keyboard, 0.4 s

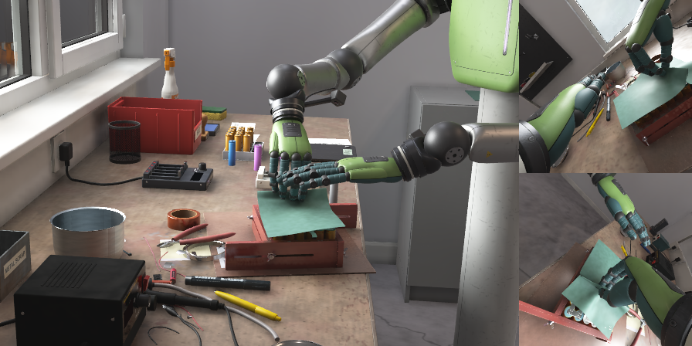R 84 431 1379, 1 100 -4, 9 -4 -99, 0, tips 15 40 124, 21 52 125, 5 53 124, -13 49 121, -28 50 109. L 133 418 1230, -44 90 0, 90 44 0, 30, tips 55 -104 75, 27 -143 97, 4 -154 102, -17 -145 97, -40 -123 85. Camera 529, 1 27 96, 100 -3 0

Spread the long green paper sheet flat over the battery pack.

R> f2 s1 L> a46 f49 w43 j2 x1
